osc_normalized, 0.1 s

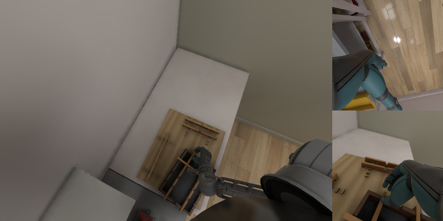R 180 -212 99, 33 12 -93, 37 -93 1, 19, tips 15 30 124, 24 64 125, 6 64 125, -10 40 66. L -337 129 158, -62 72 -32, -32 13 94, 96, tips 15 12 123, 21 -106 124, 4 -106 125, -13 -107 122. Base. Head -35 69. Camera 206 -32 970, 30 -21 -93, -57 -82 0

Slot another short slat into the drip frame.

[0.087, -0.098, 0.000, -0.003, -0.005, 0.034, 0.60, 0.000, 0.000, 0.000, 0.000, 0.000, 0.000, 0.000, 0.000, 0.000, 0.000, 0.000, 0.000, 0.000, 0.000, 0.000, 0.000, 0.000, 0.000, -1.00, 0.000, 0.000, 0.000, 0.000, 0.000, 0.000, 0.000, 0.000, 0.000, 0.000, 0.000, 0.000, 0.000, 0.000, 0.000, 0.000, 0.000]
